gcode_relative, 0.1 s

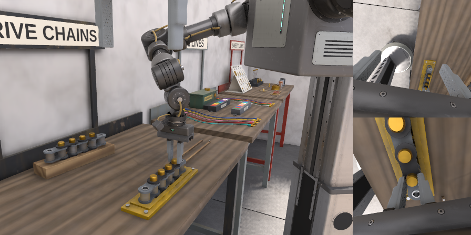R 374 -80 79, 0 0 -100, 83 -55 0, 22. L 481 380 448, -1 0 -100, 77 -64 0, 110. Base. Camera 470 760 440, -11 -96 -25, -99 11 3

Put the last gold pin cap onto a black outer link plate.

T1 G91 G1 X-0.1 Y0.2 Z-0.6 A0.0 B0.0 C0.0 S32.6
